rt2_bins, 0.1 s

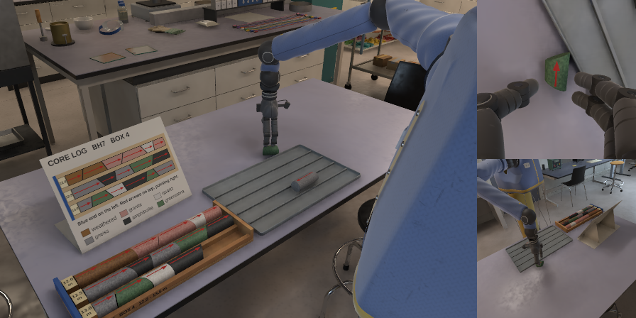R 724 -706 78, -1 1 -100, -58 81 2, 48, tips 0 -36 176, 15 34 178, -15 34 178. Base. Camera 102 650 857, 42 -75 -51, -87 -49 0

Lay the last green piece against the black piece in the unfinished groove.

0 128 127 120 136 133 128 180 128 126 128 128 130 128 128 130 129 128 128 128
